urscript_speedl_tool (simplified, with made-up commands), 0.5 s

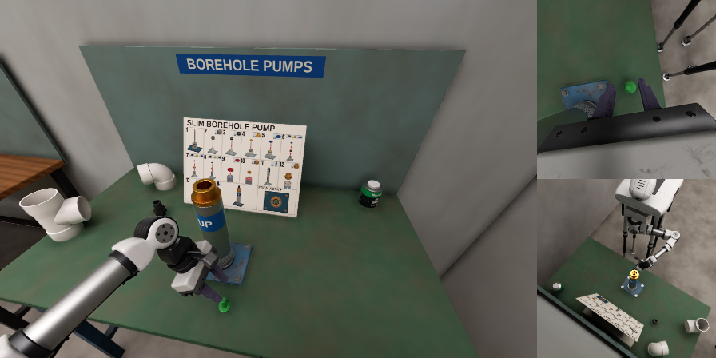R -124 531 259, 46 89 -6, -14 0 -99, 40. Base. Head 5 36. Camera 647, 0 59 81, 100 0 0

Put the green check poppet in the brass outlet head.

speedl(in_tool([-0.036, 0.000, 0.072, 0.04, 0.06, -0.07]), a=5)
rq_move(163)
set_base([0.000, 0.000, 0.000])
set_head([0.00, 0.00])
